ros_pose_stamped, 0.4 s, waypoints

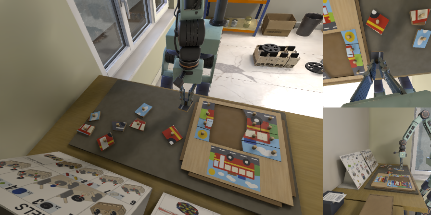R 412 81 92, 1 1 -100, 10 -99 -1, 11. Base. Camera 825 151 576, -57 -25 -78, -32 94 -7
pose: {position: {x: 0.4121, y: 0.0815, z: 0.0916}, orientation: {x: -0.999, y: -0.052, z: -0.005, w: 0.004}}
gripper: {position: 0.0105}
base: {forward: 0.0000, left: 0.0000, turn_left: 0.000}

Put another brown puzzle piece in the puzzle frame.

pose: {position: {x: 0.3934, y: 0.1380, z: 0.0919}, orientation: {x: -0.985, y: 0.171, z: -0.002, w: 0.006}}
gripper: {position: 0.0000}
